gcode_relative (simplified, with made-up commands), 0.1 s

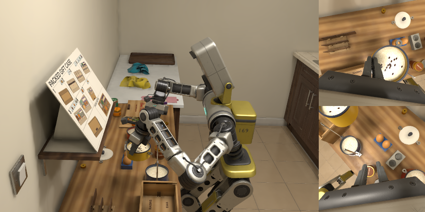R 378 13 191, 20 37 -91, 86 -51 -1, 26. L 451 273 210, 33 -14 -93, -41 -91 -1, 5. Base. Camera 336 1408 981, 1 -90 -43, -100 -2 3

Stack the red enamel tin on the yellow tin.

T1 G91 G1 X8.8 Y-20.9 Z-5.8 A-0.1 B-0.1 C-1.1 S25.9
T2 G91 G1 X-3.6 Y-3.9 Z3.1 A-0.1 B0.1 C-3.8 S0.0
